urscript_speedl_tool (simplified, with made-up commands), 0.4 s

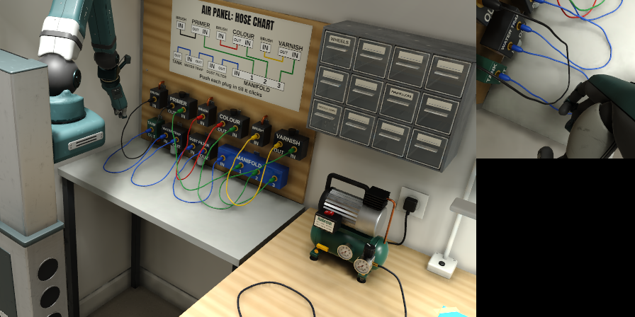R -380 679 1756, -33 60 73, 50 77 -40, 32, tips 16 15 109, 16 79 109, 6 44 74. Camera 897, 4 43 90, 100 -10 0

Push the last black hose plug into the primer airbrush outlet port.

halt
